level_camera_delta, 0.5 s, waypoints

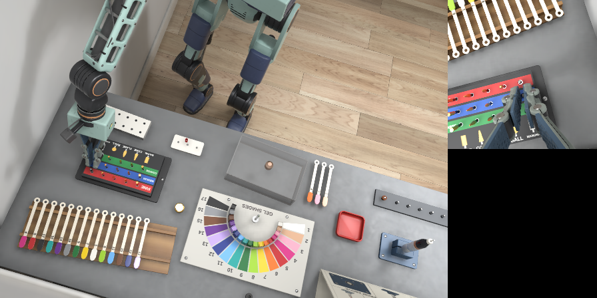R -223 1097 391, -10 94 -33, -96 -1 27, 7. Base. Camera 1161, 11 92 37, 99 -11 0

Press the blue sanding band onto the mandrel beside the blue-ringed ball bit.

R501494501501500499493 B500500500
